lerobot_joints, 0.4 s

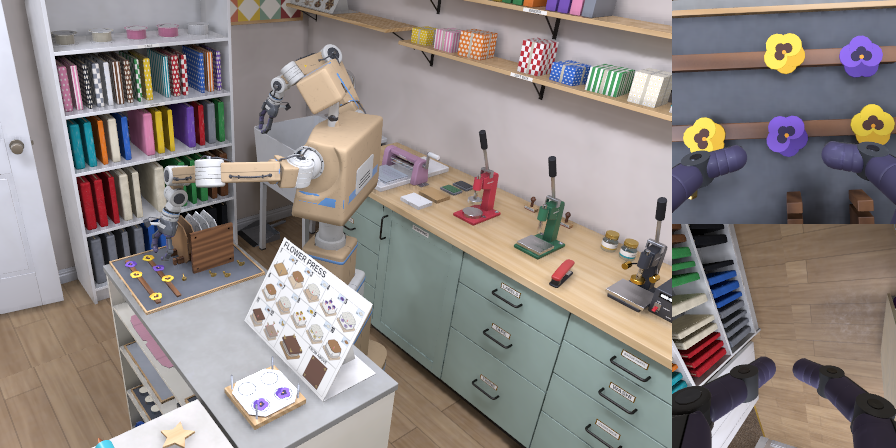R joints 147 22 -116 114 -71 22 37, 419 -205 1192, 42 -8 -90, -68 63 -37, 12, tips 0 -14 146, 0 14 146. L joints 101 47 -122 82 -68 -10 -87, 464 491 923, 18 29 -94, 85 -53 0, 49, tips 0 33 131, 0 -32 131. Torso joints 548. Base. Camera -702 1907 2031, 30 -83 -48, -93 -36 5
{"right_j1.pos": 147.5, "right_j2.pos": 21.7, "right_j3.pos": -116.1, "right_j4.pos": 113.7, "right_j5.pos": -70.6, "right_j6.pos": 21.5, "right_j7.pos": 37.5, "right_grip.pos": 9, "right_thumb_x.pos": 0.0, "right_thumb_y.pos": -14.3, "right_thumb_z.pos": 145.8, "right_index_x.pos": 0.0, "right_index_y.pos": 14.1, "right_index_z.pos": 146.4, "left_j1.pos": 101.3, "left_j2.pos": 47.3, "left_j3.pos": -122.1, "left_j4.pos": 81.6, "left_j5.pos": -67.8, "left_j6.pos": -9.7, "left_j7.pos": -87.3, "left_grip.pos": 39, "left_thumb_x.pos": 0.0, "left_thumb_y.pos": 32.9, "left_thumb_z.pos": 130.6, "left_index_x.pos": 0.0, "left_index_y.pos": -32.2, "left_index_z.pos": 131.2, "t1.pos": 547.7, "forward.pos": 0.0, "left.pos": 0.0, "turn_left.pos": 0.0}

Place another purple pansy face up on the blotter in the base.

{"right_j1.pos": 147.5, "right_j2.pos": 21.6, "right_j3.pos": -116.1, "right_j4.pos": 113.7, "right_j5.pos": -70.6, "right_j6.pos": 21.5, "right_j7.pos": 37.5, "right_grip.pos": 9, "right_thumb_x.pos": 0.0, "right_thumb_y.pos": -13.8, "right_thumb_z.pos": 145.8, "right_index_x.pos": 0.0, "right_index_y.pos": 14.5, "right_index_z.pos": 146.4, "left_j1.pos": 98.9, "left_j2.pos": 46.6, "left_j3.pos": -122.4, "left_j4.pos": 79.3, "left_j5.pos": -65.5, "left_j6.pos": -10.0, "left_j7.pos": -88.3, "left_grip.pos": 39, "left_thumb_x.pos": 0.0, "left_thumb_y.pos": 33.3, "left_thumb_z.pos": 131.4, "left_index_x.pos": 0.0, "left_index_y.pos": -31.9, "left_index_z.pos": 131.2, "t1.pos": 547.8, "forward.pos": 0.2, "left.pos": -0.1, "turn_left.pos": 0.0}
